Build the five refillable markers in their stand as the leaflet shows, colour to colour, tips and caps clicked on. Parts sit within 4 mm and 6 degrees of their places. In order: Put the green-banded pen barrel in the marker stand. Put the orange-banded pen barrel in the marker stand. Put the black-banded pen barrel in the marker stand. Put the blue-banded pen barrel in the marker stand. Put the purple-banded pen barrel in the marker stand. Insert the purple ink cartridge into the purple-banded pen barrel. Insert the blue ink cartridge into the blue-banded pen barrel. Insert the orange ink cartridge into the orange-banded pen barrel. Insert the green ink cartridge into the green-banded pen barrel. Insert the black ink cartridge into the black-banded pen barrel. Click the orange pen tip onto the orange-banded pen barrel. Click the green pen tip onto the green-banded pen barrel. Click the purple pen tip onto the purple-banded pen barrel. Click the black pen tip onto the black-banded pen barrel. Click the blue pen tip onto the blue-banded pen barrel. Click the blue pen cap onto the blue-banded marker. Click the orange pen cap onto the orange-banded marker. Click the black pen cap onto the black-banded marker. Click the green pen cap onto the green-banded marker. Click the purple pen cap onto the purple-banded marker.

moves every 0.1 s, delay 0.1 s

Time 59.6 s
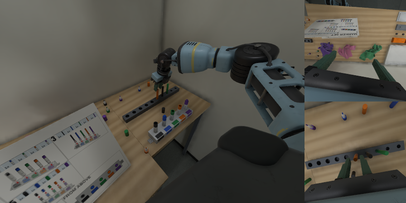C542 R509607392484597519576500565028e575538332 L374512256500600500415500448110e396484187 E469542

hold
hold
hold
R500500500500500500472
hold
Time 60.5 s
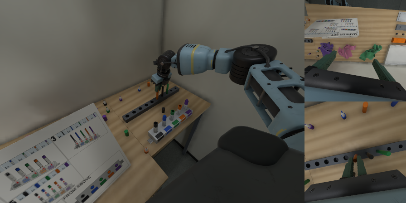C542 R509608392484597519576500565012e575538332 L374512256500600500415500448110e396484187 E469542

R506471493e511482496
R515465481e526480492
R524466470e540484486
R530472463e545488483
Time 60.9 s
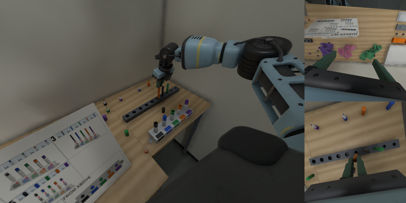C542 R512597389484597520576499565012e581532330 L375512256500600500415500448110e396484187 E469542

R533478460
R533480459
R533481459
R533482460
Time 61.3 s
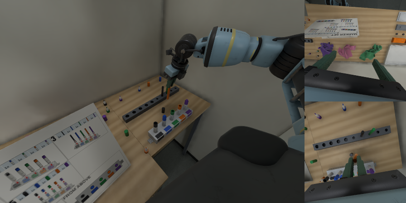C542 R526586370483597520576500565012e605530320 L374512256500600500415500448110e396484187 E469542

R528488466
R519497477
R510503487
hold
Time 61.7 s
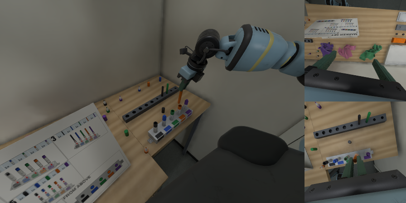C542 R536582358483597520576500565012e615534313 L374512256500600500415500448110e395484187 E469542

hold
hold
hold
R501503500
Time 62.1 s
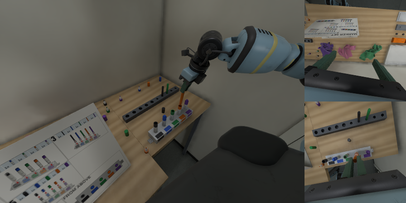C542 R537582357483597519576500565012e615534313 L374512256500600500415500448110e396484187 E469542

R501506500
R500509500
R500510500
R500507500
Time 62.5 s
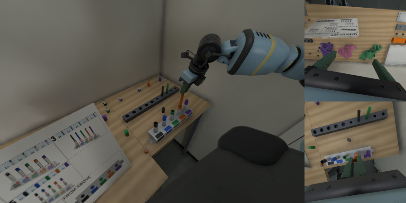C542 R537585357483597519576500565012e615535313 L374512256500600500415500448110e396484187 E469542

hold
hold
hold
R500515501
R500532501e501506500
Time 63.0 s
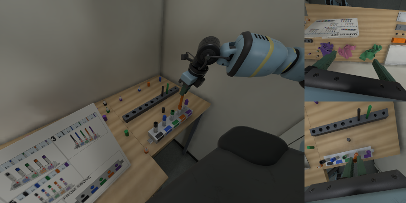C542 R537587357483597519576500565012e615535313 L374512256500600500415500448110e396484187 E469542

R500541500e500506501
R500540500e499506502
R500530500
R500518500
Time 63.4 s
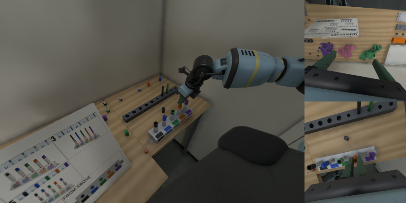C542 R537604357484597519576500565012e615538314 L375512256500600500415500448110e396484187 E469542

R500508500
hold
R500501500
hold
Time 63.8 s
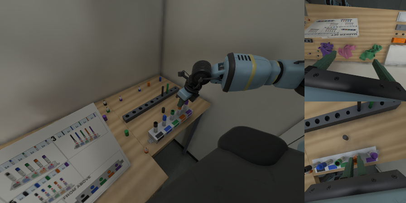C542 R537606357483597519576500565012e615539314 L375512256500600500415500448110e396484187 E469542

R500501500500501500516
hold
hold
hold
R500498501
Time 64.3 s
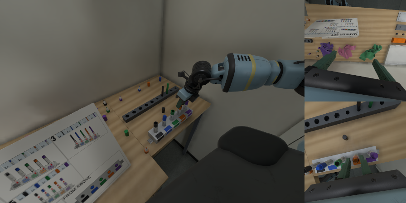C542 R537606357484597519576500565028e615539314 L375512256500600500415500448110e396484187 E469542

R499489505
R497481511
R494482526
R491487542
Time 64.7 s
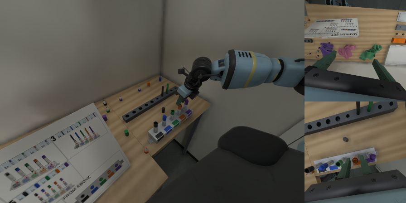C542 R536601361483597520576500565028e612537316 L375512256500600500415500448110e396484187 E469542

R488494551e469489520
R488498553e466490520
R488499553
R489501553
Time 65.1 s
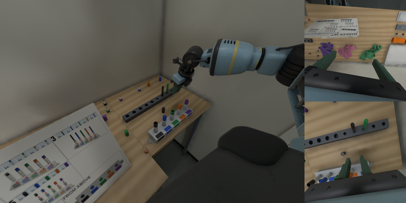C542 R532599379483597519576500565028e602533322 L375512256500600500415500448110e396484187 E469542

R489502552501500501500
R489503548
R492507535
R495510521
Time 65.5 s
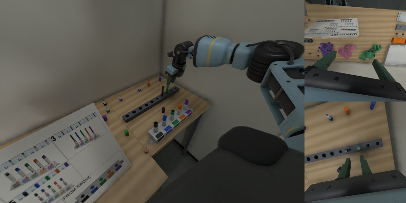C542 R527600403483597519576501565028e580536331 L375512256500600500415500448110e396484187 E469542

R499507510
hold
hold
hold
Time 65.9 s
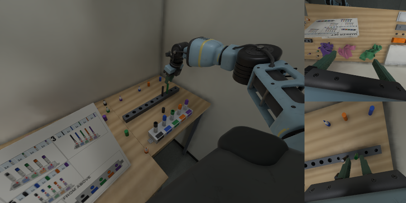C542 R526602407483596520576500565028e577538332 L375512256500600500415500448110e396484187 E469542

R500507501
R500513502500500499500
R500515502
R500513501
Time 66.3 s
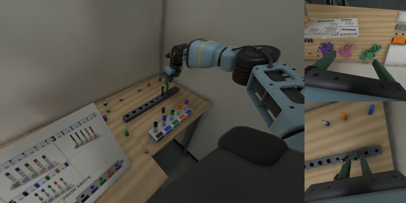C542 R526605407483597520576500565028e577539332 L375512256500600500415500448110e396484187 E469542

hold
R500502500
hold
hold
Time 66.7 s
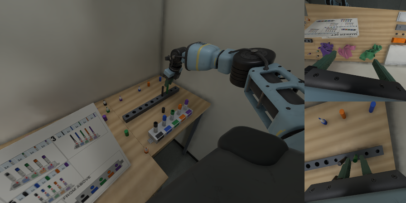C542 R526608407484597520576499565028e576541332 L375512256500600500415500448110e396484187 E469542

R500500500499500500472
hold
hold
hold
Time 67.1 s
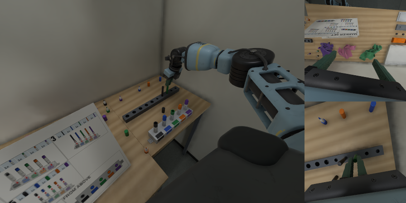C542 R526608407484597519576500565012e575541332 L375512256500600500415500448110e396484187 E469542

R500494500
R500483500
R500469497
R500458493
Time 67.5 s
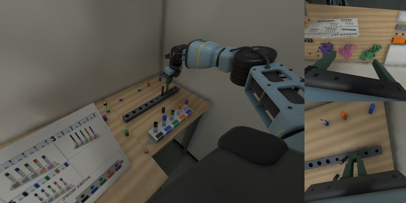C542 R526601407483597519576500565012e577538332 L375512256500600500415500448110e396484187 E469542

R500456482e518474493
R500461470
R501471458
R501483451
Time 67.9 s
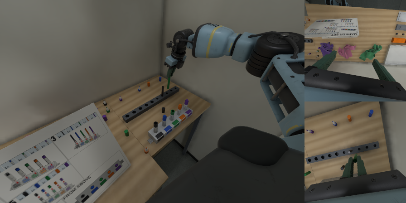C542 R526585395483597520576500565012e587528328 L374512256500600500415500448110e396484187 E469542

R501491448
R500494446
R500495446
R500495446499499501500e524499486
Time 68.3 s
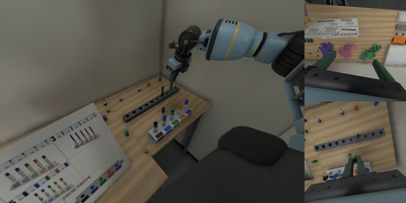C542 R526581376483597520576500565012e598527323 L374512256500600500415500448110e396484187 E469542

R500496447
R500497448
R500501457
R500506471
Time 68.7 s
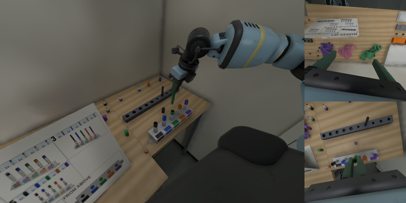C542 R526580354482596520576501565012e608528317 L374513256500600500415500448110e395484187 E469542

R499508485
R499505494
hold
hold
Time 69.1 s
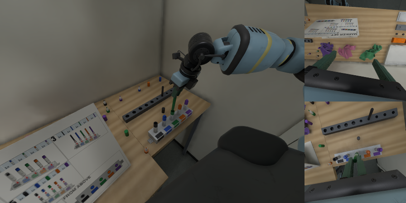C542 R526582348482597519576501565012e610530316 L374513256500600500415500448110e396484187 E469542

hold
R500504500500500499500
R500507500
R500510500501500499500
R500510500
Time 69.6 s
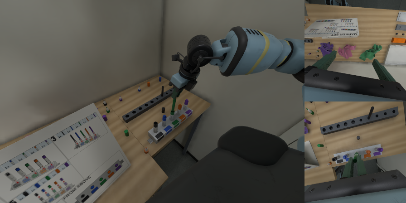C542 R526584348483597519576500565012e609530316 L374513256500600500415500448110e396484187 E469542

R500507500
hold
hold
hold
R500515500
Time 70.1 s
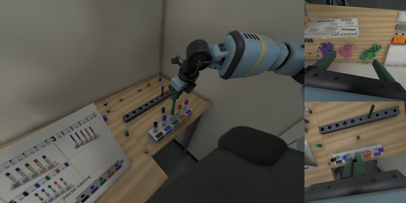C542 R526586348484597519576499565012e609531317 L374513256500600500415500448110e396484187 E469542

R500531500e498505502
R500540501
R500539501500500500500
R500530500
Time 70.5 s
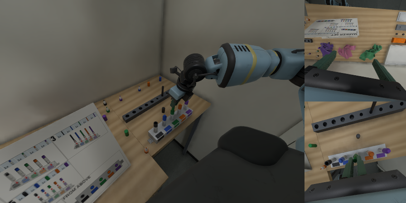C542 R526601348484597519576499565012e608534318 L375512256500600500415500448110e396484187 E469542

R500518500
R500508500
hold
hold
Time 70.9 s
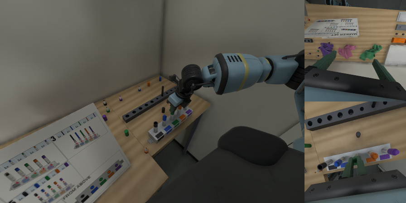C542 R526606348484597519576500565012e608535319 L375512256500600500415500448110e396484187 E469542

R500501500500500500516
hold
hold
hold
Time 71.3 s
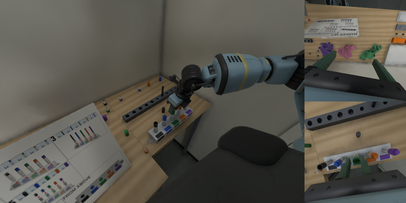C542 R526606348484597519576500565028e608535319 L375512256500600500415500448110e396484187 E469542

R500498501
R499489505
R498480512
R496481528
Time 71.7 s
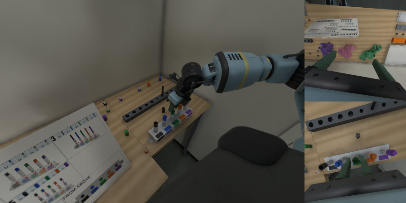C542 R526602350484597519576500565028e607534319 L375512256500600500415500448110e396484187 E469542

R493487543e481489510
R491495552
R491498555
R492501555
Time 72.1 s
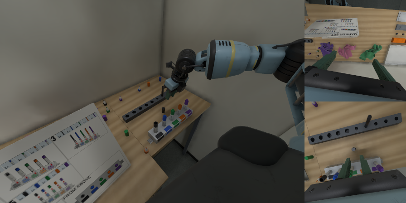C542 R522599371484597519576500565028e598531324 L374512256500600500415500448110e396484187 E469542

R492501555
R491502553501500501500
R491503549
R494507537e470505509
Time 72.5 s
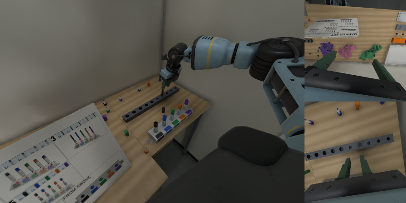C542 R519599393483597519576500565028e583534330 L375512256500600500415500448110e396484187 E469542

R496510523
R499507510
R500503503
hold
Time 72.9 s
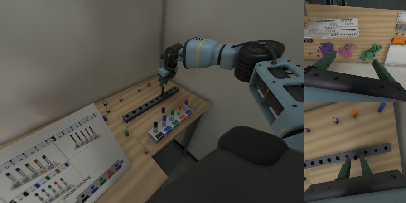C542 R518602399483597519576500565028e577535332 L374513256500600500415500448110e395484187 E469542

hold
R499507500500501500500
R499513501
R499515501
R499512501
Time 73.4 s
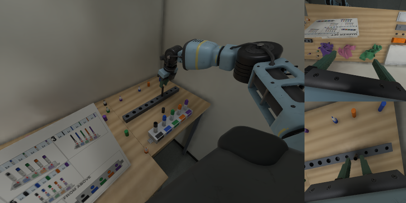C542 R518605400483597520576500565028e576537332 L374513256500600500415500448110e395484187 E469542

R500507500
R500502500
hold
hold
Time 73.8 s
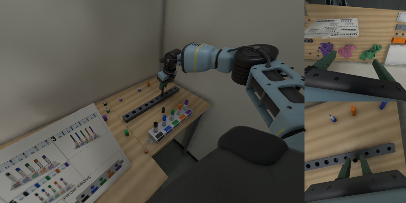C542 R517608400483597520576500565028e576538332 L374513256500600500415500448110e395484187 E469542

R500500500500500500472
hold
hold
hold
hold
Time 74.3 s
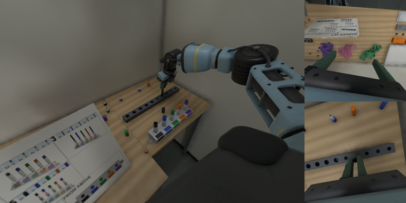C542 R517608400483597520576500565012e576538332 L374513256500600500415500448110e395484187 E469542

hold
R500494500
R500483500
R500469497
R499458492
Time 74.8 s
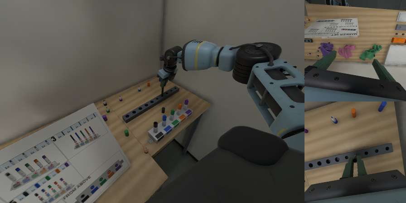C542 R517602399483597520576500565012e577535332 L374513256500600500415500448110e395484187 E469542

R497455482
R494461469
R492473458e520480490
R491484451
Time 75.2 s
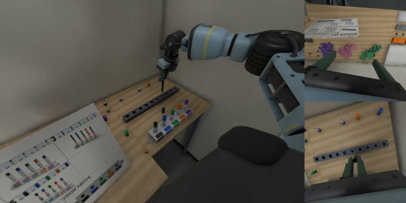C542 R515585388483596521576500565012e584527328 L374513256500600500415500448110e395484187 E469542

R491492447
R490495447
R490497447
R490497446
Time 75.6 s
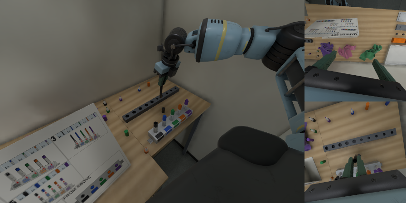C542 R511582365483596520576500565012e591523325 L374512256500600500415500448110e395484187 E469542

R490496446
R489496446499499501500e501490496
R489497447
R490498449
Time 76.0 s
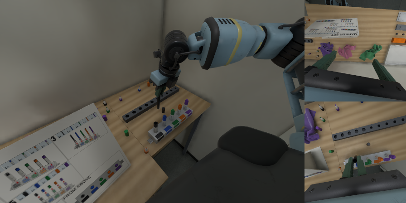C542 R507580342482596520576500565012e593520323 L374512256500600500415500448110e396484187 E469542

R492501458
R494506472
R497508485
R499505494
